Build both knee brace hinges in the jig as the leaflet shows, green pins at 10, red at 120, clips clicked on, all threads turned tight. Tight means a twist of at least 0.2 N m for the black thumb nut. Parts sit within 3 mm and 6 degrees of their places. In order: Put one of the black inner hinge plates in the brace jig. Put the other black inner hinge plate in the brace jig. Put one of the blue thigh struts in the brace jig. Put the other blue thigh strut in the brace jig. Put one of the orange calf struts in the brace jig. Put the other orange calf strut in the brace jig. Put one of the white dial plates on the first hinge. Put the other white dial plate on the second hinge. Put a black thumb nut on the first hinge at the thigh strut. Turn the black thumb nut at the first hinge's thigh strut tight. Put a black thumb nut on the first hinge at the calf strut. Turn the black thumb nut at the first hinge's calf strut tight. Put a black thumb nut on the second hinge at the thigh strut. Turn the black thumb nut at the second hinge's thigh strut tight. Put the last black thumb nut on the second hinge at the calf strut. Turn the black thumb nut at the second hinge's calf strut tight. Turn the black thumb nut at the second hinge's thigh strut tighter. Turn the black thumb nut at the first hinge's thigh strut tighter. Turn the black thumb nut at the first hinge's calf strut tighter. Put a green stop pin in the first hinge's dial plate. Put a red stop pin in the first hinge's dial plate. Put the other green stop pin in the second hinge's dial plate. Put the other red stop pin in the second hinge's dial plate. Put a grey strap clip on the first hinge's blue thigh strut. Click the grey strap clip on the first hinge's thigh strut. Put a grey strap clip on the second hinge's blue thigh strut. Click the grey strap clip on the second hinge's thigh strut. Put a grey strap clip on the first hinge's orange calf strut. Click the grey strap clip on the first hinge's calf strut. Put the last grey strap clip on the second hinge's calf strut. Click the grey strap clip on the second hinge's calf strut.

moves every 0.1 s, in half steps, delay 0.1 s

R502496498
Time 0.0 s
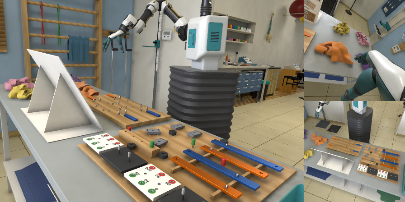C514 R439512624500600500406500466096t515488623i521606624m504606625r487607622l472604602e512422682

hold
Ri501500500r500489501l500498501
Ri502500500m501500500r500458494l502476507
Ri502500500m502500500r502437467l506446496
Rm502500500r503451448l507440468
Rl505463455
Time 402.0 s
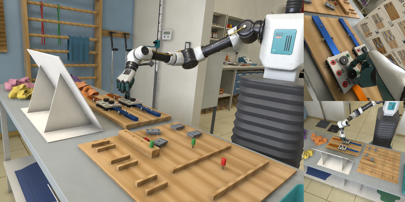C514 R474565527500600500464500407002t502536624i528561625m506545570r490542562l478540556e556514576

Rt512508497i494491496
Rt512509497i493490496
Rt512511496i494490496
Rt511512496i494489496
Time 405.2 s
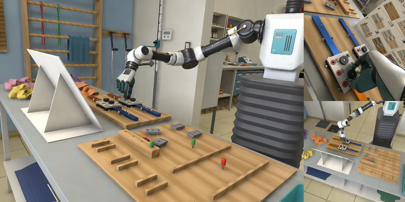C514 R474564527500600500464500407016t512526625i520570625m506545570r490542562l478540556e556514577

Rt491508499i509492499
Rt500510499i500491499
Rt508512498i495489497
Rt510512499i493488497
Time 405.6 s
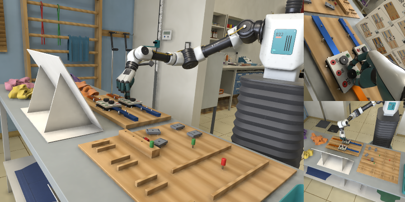C514 R474564527500600500464500407002t501536624i530560625m506545570r490542562l478540556e556514576

Rt510507499i494491497
Rt510507499
Rt511507498i494491496
Rt512508497i494491496
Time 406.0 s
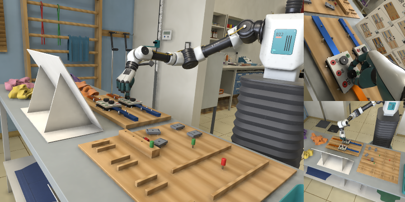C514 R474564527500600500464500407003t503535624i527561625m506545570r490542562l478540556e556514576

Rt512509497i493491496
Rt512510496i493490496
Rt512512496i494489496
Rt511513496i496488496
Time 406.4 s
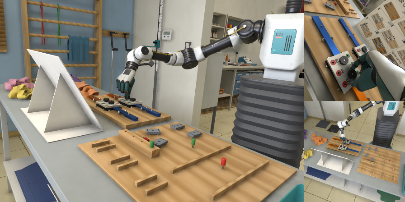C514 R474565527500600500464500407010t511530624i518566625m506545570r490542562l478540556e556514576

Rt509514496i499487497
Rt504499500i499501500
Rt502496500i499504500
Rt501496500
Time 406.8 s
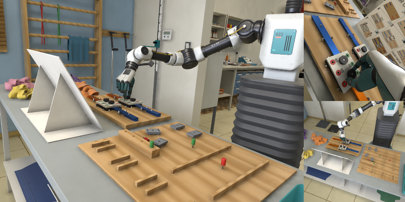C514 R474565527500600500464500407013t516529624i515567626m506545570r490542562l478540556e556514576

Rt495498500i505502500
Rt488502500i512499500
Rt484506500i515494500
Rt488508500i511492500
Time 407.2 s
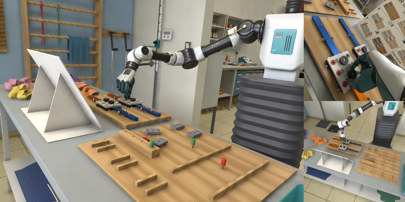C514 R474564527500600500464500407013t505528625i527568626m506545570r490542562l478540556e556514576

Rt496509499i503491499
Rt505511499i496490498
Rt509512498i493488496
Rt511507499i494491497
